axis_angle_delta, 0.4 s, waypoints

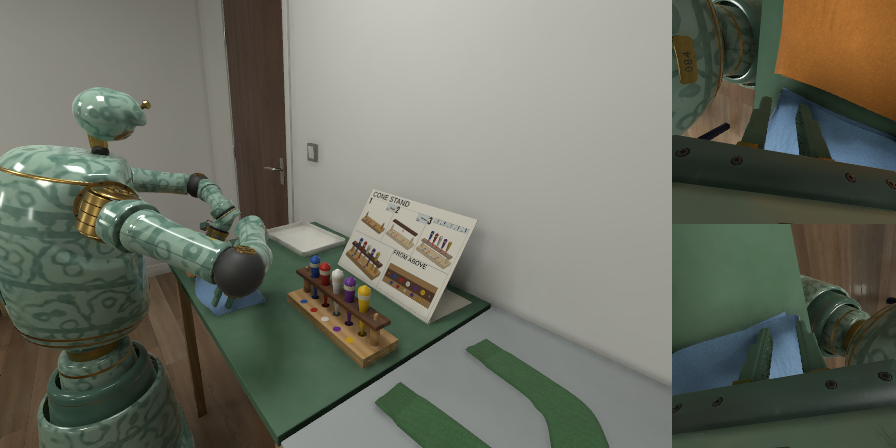R 301 -238 28, -47 2 -88, -88 4 47, 28. L 308 -18 26, -46 3 -89, 88 -6 -46, 29. Base. Camera 71 -1030 520, 58 75 -32, 79 -61 2

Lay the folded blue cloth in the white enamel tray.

right position: -0.2 0.0 0.1; rotation: 0.26 0.96 0.11 0.1
left position: -0.2 0.0 0.1
base: 0.0 0.0 0.0
